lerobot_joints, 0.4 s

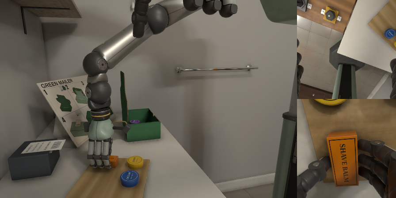R joints 63 28 -100 45 -58 -1 54, 588 -314 26, -1 1 -100, 58 82 0, 35, tips 0 -29 145, 23 23 146, 0 24 146, -23 23 147. L joints 117 5 -120 82 -69 29 -104, 581 33 407, 2 4 -100, 2 -100 -4, 126, tips 0 76 145, 23 -74 147, 0 -74 147, -23 -74 147. Torso joints 927. Base. Camera 719 242 355, -46 -86 -22, -88 48 -2
{"right_j1.pos": 63.2, "right_j2.pos": 27.5, "right_j3.pos": -99.9, "right_j4.pos": 44.8, "right_j5.pos": -57.8, "right_j6.pos": -1.0, "right_j7.pos": 54.2, "right_grip.pos": 28, "right_thumb_x.pos": 0.0, "right_thumb_y.pos": -29.3, "right_thumb_z.pos": 144.5, "right_index_x.pos": 23.0, "right_index_y.pos": 23.0, "right_index_z.pos": 146.5, "right_middle_x.pos": 0.0, "right_middle_y.pos": 23.6, "right_middle_z.pos": 146.3, "right_ring_x.pos": -23.0, "right_ring_y.pos": 23.0, "right_ring_z.pos": 146.7, "left_j1.pos": 117.3, "left_j2.pos": 5.2, "left_j3.pos": -119.9, "left_j4.pos": 81.8, "left_j5.pos": -69.3, "left_j6.pos": 28.6, "left_j7.pos": -104.2, "left_grip.pos": 100, "left_thumb_x.pos": 0.0, "left_thumb_y.pos": 75.7, "left_thumb_z.pos": 144.9, "left_index_x.pos": 23.0, "left_index_y.pos": -74.1, "left_index_z.pos": 146.5, "left_middle_x.pos": 0.0, "left_middle_y.pos": -74.1, "left_middle_z.pos": 146.5, "left_ring_x.pos": -23.0, "left_ring_y.pos": -74.1, "left_ring_z.pos": 146.5, "t1.pos": 926.6, "forward.pos": 0.0, "left.pos": 0.0, "turn_left.pos": 0.0}

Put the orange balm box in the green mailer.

{"right_j1.pos": 63.2, "right_j2.pos": 27.6, "right_j3.pos": -99.8, "right_j4.pos": 45.0, "right_j5.pos": -57.8, "right_j6.pos": -1.1, "right_j7.pos": 54.3, "right_grip.pos": 13, "right_thumb_x.pos": 0.0, "right_thumb_y.pos": -11.2, "right_thumb_z.pos": 139.2, "right_index_x.pos": 23.0, "right_index_y.pos": 15.2, "right_index_z.pos": 143.7, "right_middle_x.pos": 0.0, "right_middle_y.pos": 16.1, "right_middle_z.pos": 144.3, "right_ring_x.pos": -23.0, "right_ring_y.pos": 14.1, "right_ring_z.pos": 143.6, "left_j1.pos": 117.3, "left_j2.pos": 5.2, "left_j3.pos": -119.9, "left_j4.pos": 81.8, "left_j5.pos": -69.3, "left_j6.pos": 28.6, "left_j7.pos": -104.1, "left_grip.pos": 100, "left_thumb_x.pos": 0.0, "left_thumb_y.pos": 75.8, "left_thumb_z.pos": 144.9, "left_index_x.pos": 23.0, "left_index_y.pos": -74.1, "left_index_z.pos": 146.5, "left_middle_x.pos": 0.0, "left_middle_y.pos": -74.1, "left_middle_z.pos": 146.5, "left_ring_x.pos": -23.0, "left_ring_y.pos": -74.1, "left_ring_z.pos": 146.5, "t1.pos": 926.6, "forward.pos": 0.2, "left.pos": 0.0, "turn_left.pos": 0.0}
